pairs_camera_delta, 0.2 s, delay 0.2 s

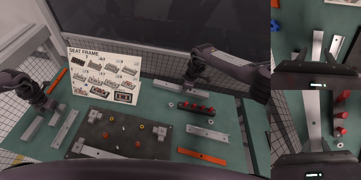R 296 -1 805, 0 56 83, -32 78 -53, 36. L -452 118 727, 0 56 83, 98 16 -11, 60. Base. Head 3 56. Camera 712, 0 -56 -83

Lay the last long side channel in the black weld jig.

R: position x=-6 y=-1 z=-33 rotation rx=+0.0 ry=-0.1 rz=+0.0 grip=-36 | L: position x=+0 y=+0 z=+0 | base forward=+0 left=+0 turn_left=+0.0
